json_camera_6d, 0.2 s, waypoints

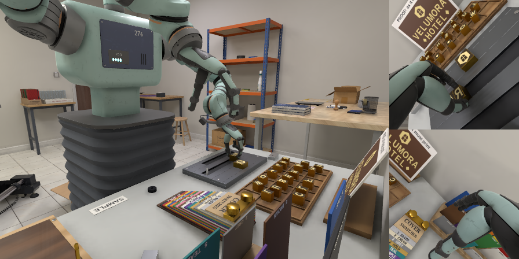R 32 -40 416, 0 98 22, 76 14 -63, 81, tips 13 -10 103, 18 89 104, 3 90 105. L 144 93 809, 0 98 22, -77 -14 62, 14, tips 14 -21 105, 13 -58 105, 6 -37 53. Base. Camera 303, 0 -98 -22
{"right": {"position": [0.032, -0.040, 0.416], "rotation": [0.650, -0.169, 0.741, 0.760, 0.143, -0.634], "gripper": 0.081, "thumb": [0.013, -0.010, 0.103], "index": [0.018, 0.089, 0.104], "middle": [0.003, 0.090, 0.105]}, "left": {"position": [0.144, 0.093, 0.809], "rotation": [-0.639, 0.171, -0.750, -0.769, -0.137, 0.625], "gripper": 0.014, "thumb": [0.014, -0.021, 0.105], "index": [0.013, -0.058, 0.105], "middle": [0.006, -0.037, 0.053]}, "base": [0.000, 0.000, 0.000]}

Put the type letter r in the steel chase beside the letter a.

{"right": {"position": [0.033, -0.040, 0.416], "rotation": [0.650, -0.169, 0.741, 0.760, 0.144, -0.634], "gripper": 0.081, "thumb": [0.013, -0.010, 0.103], "index": [0.018, 0.089, 0.104], "middle": [0.003, 0.090, 0.105]}, "left": {"position": [0.144, 0.093, 0.809], "rotation": [-0.639, 0.171, -0.750, -0.769, -0.137, 0.624], "gripper": 0.017, "thumb": [0.014, -0.020, 0.105], "index": [0.013, -0.060, 0.105], "middle": [0.006, -0.038, 0.053]}, "base": [0.000, 0.000, 0.000]}
